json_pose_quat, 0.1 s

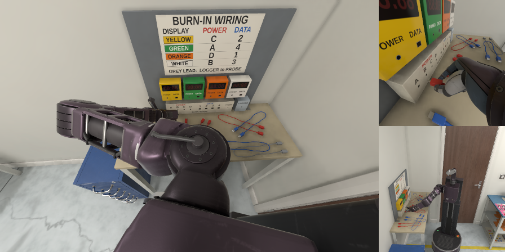R 266 -556 62, 17 -62 -77, -96 -27 0, 4, tips 13 27 104, 13 51 106, 5 37 56, -8 34 50, -18 33 46. Base. Head -78 52. Camera 67 -75 606, 13 -60 -79, -98 -21 0
{"arm": {"position": [0.266, -0.556, 0.062], "rotation": [0.207, 0.748, -0.570, 0.272], "gripper": 0.004, "thumb": [0.013, 0.027, 0.104], "index": [0.013, 0.051, 0.106], "middle": [0.005, 0.037, 0.056], "ring": [-0.008, 0.034, 0.050], "little": [-0.018, 0.033, 0.046]}, "base": [0.000, 0.000, 0.000], "head": [-1.360, 0.909]}

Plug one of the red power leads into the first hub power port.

{"arm": {"position": [0.282, -0.562, 0.050], "rotation": [0.205, 0.750, -0.567, 0.272], "gripper": 0.000, "thumb": [0.014, 0.038, 0.101], "index": [0.015, 0.039, 0.102], "middle": [0.005, 0.037, 0.054], "ring": [-0.008, 0.034, 0.049], "little": [-0.018, 0.034, 0.044]}}
